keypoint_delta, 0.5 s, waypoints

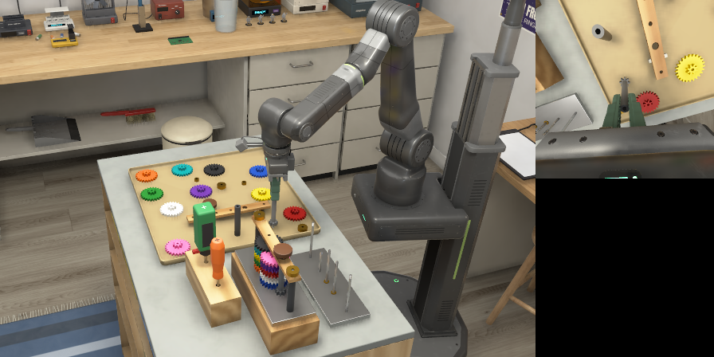R 49 969 1419, 1 100 0, -10 0 100, 11. Base. Camera 1084, 2 55 84, 100 -3 0

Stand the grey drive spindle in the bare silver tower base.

R520422465500499511502499489 B500500500
